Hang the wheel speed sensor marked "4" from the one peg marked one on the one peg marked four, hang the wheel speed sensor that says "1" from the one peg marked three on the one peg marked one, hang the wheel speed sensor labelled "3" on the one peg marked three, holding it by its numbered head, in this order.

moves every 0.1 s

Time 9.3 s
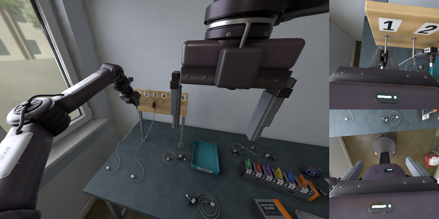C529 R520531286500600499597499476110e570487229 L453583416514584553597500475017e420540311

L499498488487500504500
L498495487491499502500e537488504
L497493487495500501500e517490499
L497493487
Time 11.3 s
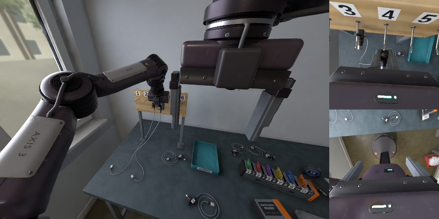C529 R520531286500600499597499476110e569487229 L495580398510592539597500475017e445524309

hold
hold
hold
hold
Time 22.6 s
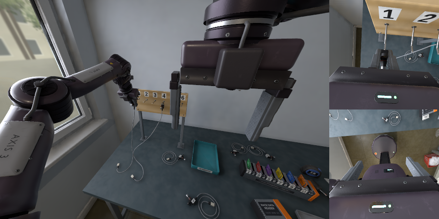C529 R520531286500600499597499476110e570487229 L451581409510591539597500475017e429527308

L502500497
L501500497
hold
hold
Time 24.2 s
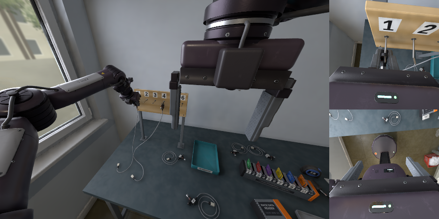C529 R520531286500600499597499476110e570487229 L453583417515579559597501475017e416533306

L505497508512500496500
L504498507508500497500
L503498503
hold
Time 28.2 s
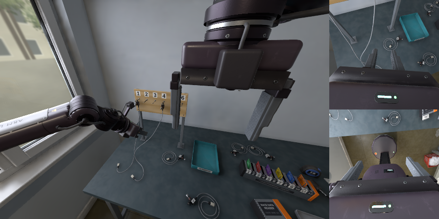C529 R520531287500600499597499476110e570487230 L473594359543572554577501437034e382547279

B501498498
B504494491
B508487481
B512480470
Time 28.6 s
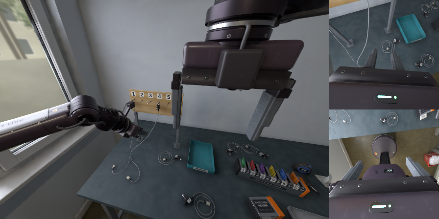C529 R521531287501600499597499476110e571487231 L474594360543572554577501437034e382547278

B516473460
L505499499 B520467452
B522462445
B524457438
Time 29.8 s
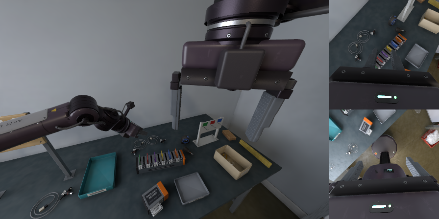C529 R520531286500600499597499476110e566487229 L473594359543573554577501436034e377547274

L499498497 B525454434
B523459440
B521464447
B518469455
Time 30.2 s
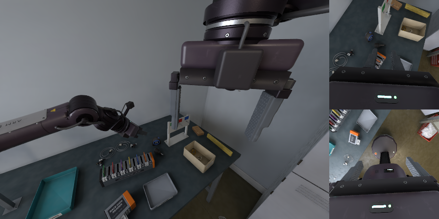C529 R520531286500600499597500476110e569487229 L472594359543573554577501436034e381547278

B515475463
B511482473
B507489483
B503496493
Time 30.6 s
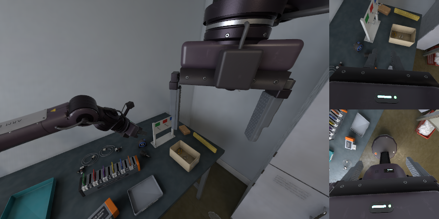C529 R520531286500600499597500476110e568487229 L472594359543573554577502437034e380547278

hold
hold
hold
hold
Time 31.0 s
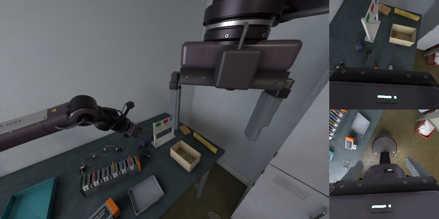C529 R520531287501600499597499476110e571487230 L473594359543572554577501437034e383548279

hold
hold
hold
hold
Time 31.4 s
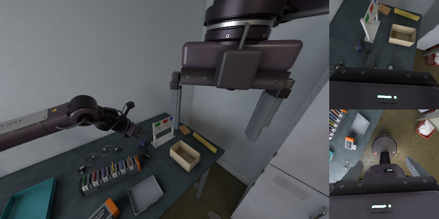C529 R520531286500600499597500476110e570487230 L473594359543572554577501437034e382547279

hold
L493505505500501500506
L485512511
L476519518499502501500
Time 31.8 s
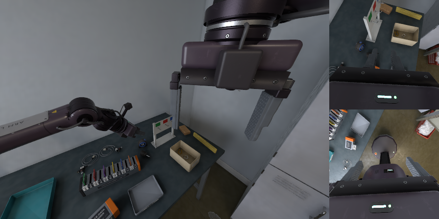C529 R520531287500600499597499476110e570487230 L468598363544573553576501435040e381549278

L470524522499503501500
L467527524499502501500
L466527525499502501500
L467526525499503501500
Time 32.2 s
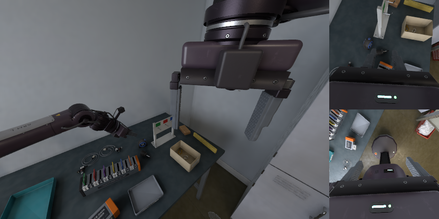C529 R520531286500600499597499476110e570487230 L453610375545575549574501432040e381553277

L467526524499503501500
L466526524499503501500
L465528524
L466529521500502500500
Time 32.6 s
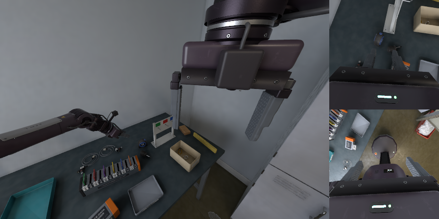C529 R520531286500600499597499476110e570487229 L437623386546576546571500429040e383554282

L466529518499502500500
L467529514499501501500
L470528510500501501500
L471528506
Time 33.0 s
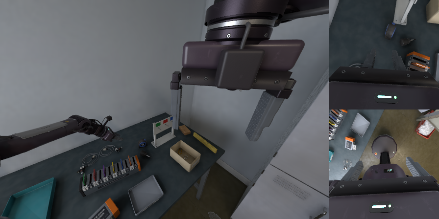C529 R520531286500600499597499476110e570487229 L425635392547576544569500427040e387556287

L471529504
L471530502
L472531501
L472531500
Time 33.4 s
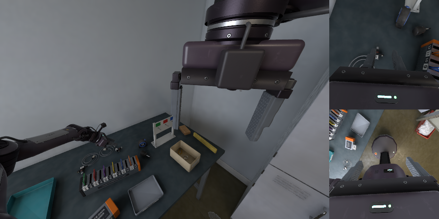C529 R520531286500600499597499476110e570487229 L410651394547576544569500427040e390561292

L473529500
L477524500
L483518500
L491509499
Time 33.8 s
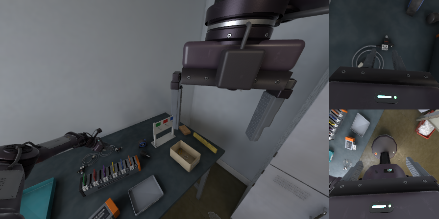C529 R520531286500600499597499476110e570487229 L400661394547577544569500427040e394569295

hold
hold
hold
hold
hold
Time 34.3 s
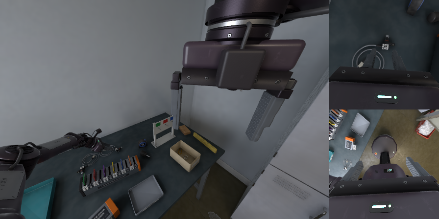C529 R520531286500600499597500476110e570487229 L400661394547576544569500427040e394570296

L505505501499501501495
L509512503
L511515505498501501500
L510514505498501502500
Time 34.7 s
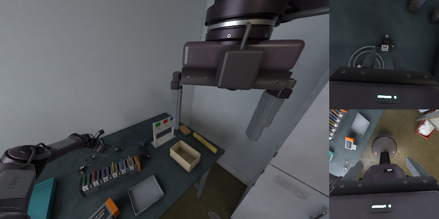C529 R520531286500600499597499476110e570487229 L403666396547578542568499427040e399574299

L509511503
L505507501
L504505500
L504504500
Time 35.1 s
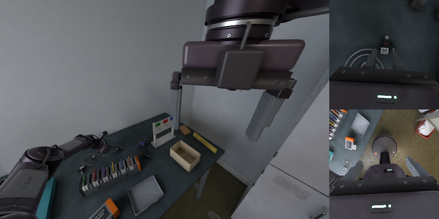C529 R520531286500600499597499476110e570487229 L405671398546579541567499426035e404579302

L503502500
hold
hold
L501498497500500500465
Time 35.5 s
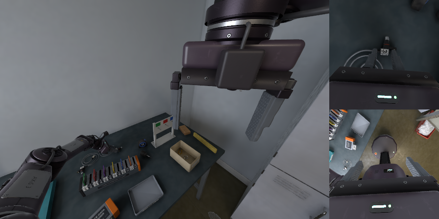C529 R520531286500600499597499476110e570487229 L406672398546579541567499426035e405580302

hold
hold
hold
hold
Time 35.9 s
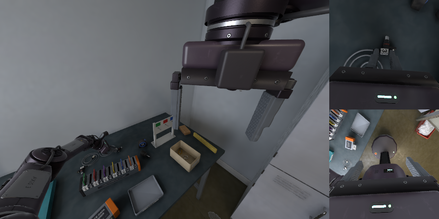C529 R520531286500600499597499476110e570487229 L406672398546579541567499426023e405580302

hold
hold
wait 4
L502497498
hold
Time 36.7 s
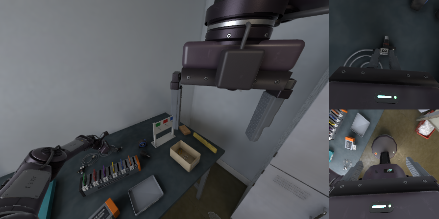C529 R520531286500600499597499476110e570487229 L406671398546579541567499426023e405580302

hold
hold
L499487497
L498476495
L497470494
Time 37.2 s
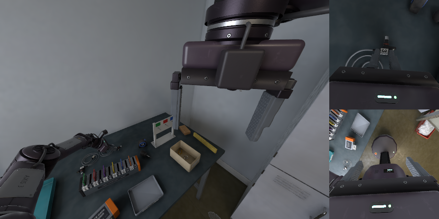C529 R520531286500600499597499476110e570487229 L405668398546579541568500426023e401574300

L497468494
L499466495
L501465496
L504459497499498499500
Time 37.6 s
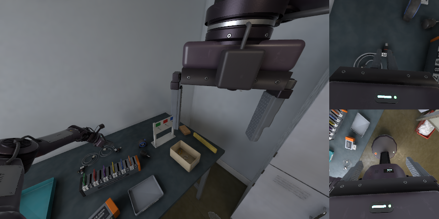C529 R520531286500600499597499476110e570487229 L404652396546579542568500426006e394564296

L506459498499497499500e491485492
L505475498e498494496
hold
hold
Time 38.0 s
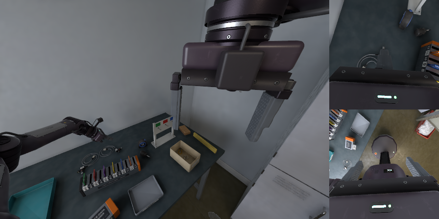C529 R520532286500600499597499476110e570487229 L406642396545579542570498428000e391559294

hold
L499509497500500501540
L497520495500501501500
L494529494499502501500
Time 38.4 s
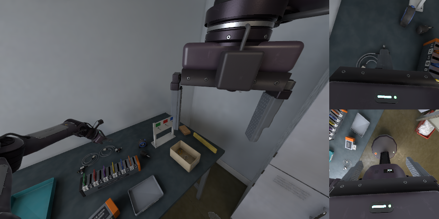C529 R520532286500600499597499476110e570487229 L405647395545579541569499428000e392561294

L494532493
L494530494500501502500
L496523495500501502500
L498512496
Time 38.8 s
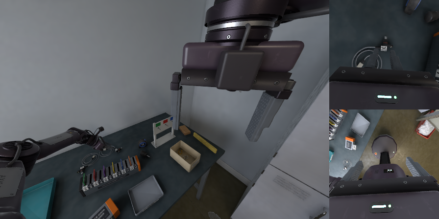C529 R520532286500600499597499476110e570487229 L402660393544581539567499426036e395568297

hold
hold
hold
hold
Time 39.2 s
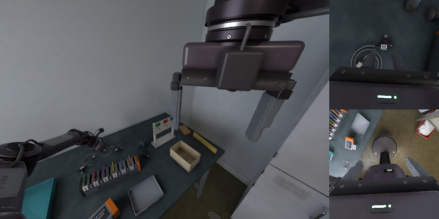C529 R520532286500600499597499476110e570487229 L402661393544581540568499426040e395569297

hold
hold
L500499499
hold
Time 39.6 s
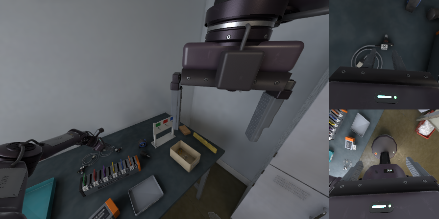C529 R520532286500600499597499476110e570487229 L402661393544581539568499426040e396569297

hold
hold
L504505501500500500495
L508513503
L510516504
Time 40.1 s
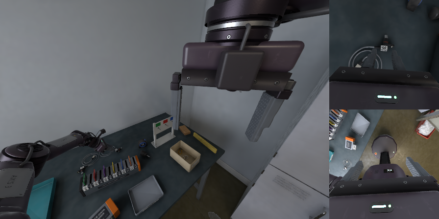C529 R520532286500600499597499476110e570487229 L404665395544581539567499426035e398571299

L508514504
L506510503
L504507501
L504505500500500500500
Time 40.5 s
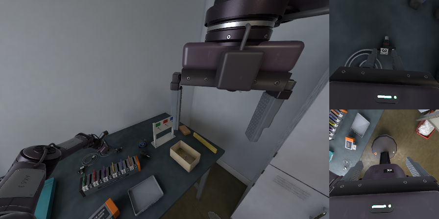C529 R520532286500600499597499476110e570487229 L405670396544581539567499426035e403577301

L504505500
hold
hold
hold
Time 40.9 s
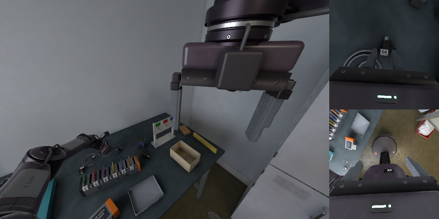C529 R520532286500600499597499476110e570487229 L406672397544581539567499426035e405579302

L501498498500500500465
hold
hold
hold
hold
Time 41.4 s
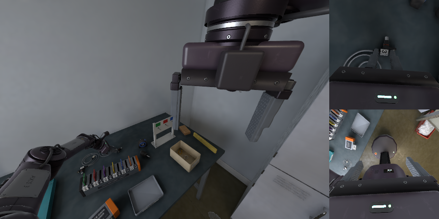C529 R520532286500600499597499476110e570487229 L406672397544581539567498426024e405579302

hold
hold
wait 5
L501498497
hold
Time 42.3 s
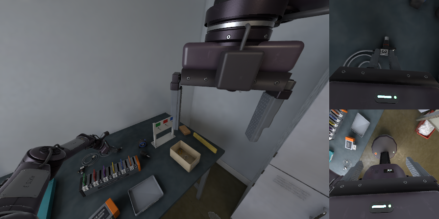C529 R520532286500600499597499476110e570487229 L406672397544581539567498426023e405579302

hold
hold
L501491498
L500484497
L498479496
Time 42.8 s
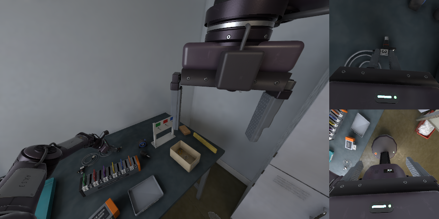C529 R520532286500600499597499476110e570487229 L406669397544581539568499426023e402576301

L499475496
L498470495
L498467495
L497469495
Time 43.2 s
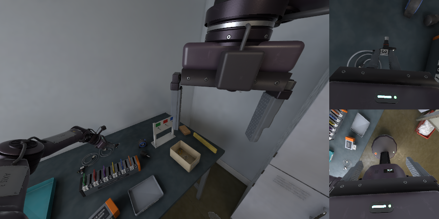C529 R520532286500600499597499476110e570487229 L405659396544581539568499426023e396566298

L498474495
L500485496
hold
L501499499
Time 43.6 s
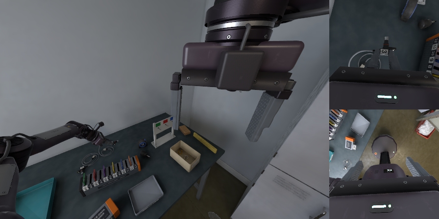C529 R520532286500600499597499476110e570487229 L404650395544581539567499426023e394562296

hold
hold
hold
L503487498
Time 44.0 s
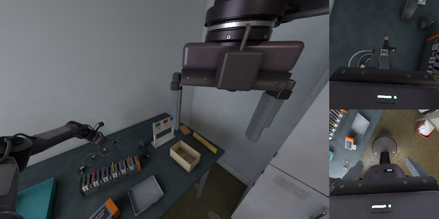C529 R520532286500600499597499476110e570487229 L404650395544581539567498426023e394562296

L505474499500498500500
L507462499500497499500
L509454498500497499500
L511450498500497499500
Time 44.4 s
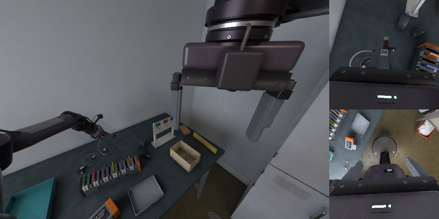C529 R520532286500600499597499476110e570487229 L407632395543580541571498429023e390556292

L511449499499497498500
L510448499499496498500
L511449499499496499500
L511449499499497498500
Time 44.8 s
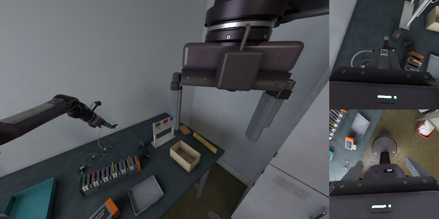C529 R520532286500600499597499476110e570487229 L412610395543579543575495434023e388549288

L511448499500497498500
L511448499500496499500
L511448499499496499500
L511449498499497498500
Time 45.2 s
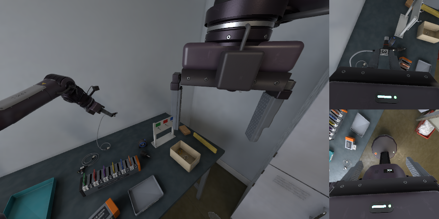C529 R520532286500600499597499476110e570487229 L416587395543579545578493438023e390542288

L512449498500496498500
L511449496500496498500
L511449494500496498500
L512450492500495498500
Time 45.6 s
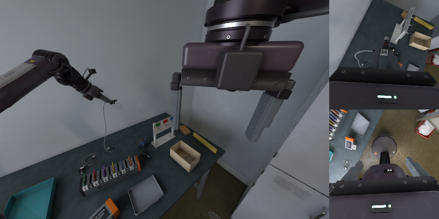C529 R520532286500600499597499476110e570487229 L420565394542577547582490443023e393534289

L512450490501494498500e509478497
L513450488501494497500e508477493
L513451486501494497500e508476492
L513452484501494497500e507479492
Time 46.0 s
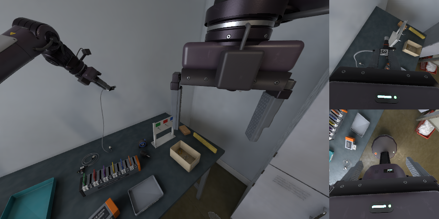C529 R520532286500600499597499476110e570487229 L425543389541575552586487451023e396525285

L513452482501494497500e507482493
L512452482502494497500e508483493
L513453482502493497500e510480491
L513453482501493497500e513477490
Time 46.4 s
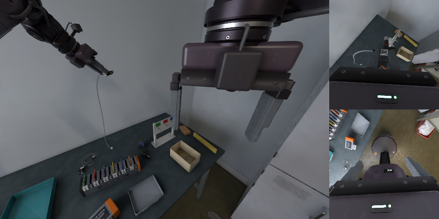C529 R520532286501600499597499476110e569487228 L431522382539571558590484460023e399516281

L513452482502493496500e516476490
L513453482502493496500e518475489
L512457483501494497500e521475488
L510464486501495498500e519479491
